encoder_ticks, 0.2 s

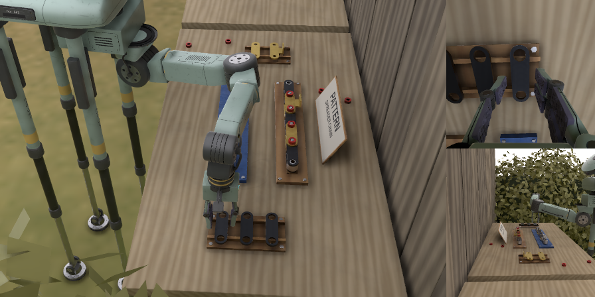R joints 10 102 86 82 78 96 -9, 583 -454 55, 0 0 -100, -99 -12 0, 46. Torso joints 618. Base. Camera 777 -1319 1125, -16 71 -68, 98 21 -1
2162,3212,3022,2976,2939,3140,1941,46,618,0,0,2048

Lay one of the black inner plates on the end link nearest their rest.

2162,3201,3033,2981,2947,3127,1923,46,618,0,0,2048
